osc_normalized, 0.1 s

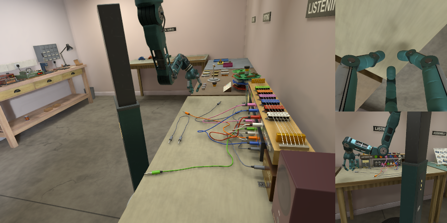R 388 236 92, 8 0 -100, -85 52 -7, 28, tips 0 -22 152, 19 11 153, -19 11 153. Base. Camera -190 -1006 505, 26 89 -38, 94 -32 -10

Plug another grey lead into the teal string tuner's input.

[0.005, -0.004, 0.000, 0.000, 0.000, 0.000, 0.63, 0.000, 0.000, 0.000, 0.000, 0.000, 0.000, 0.000, 0.000, 0.000, 0.122, -0.002, -0.074]
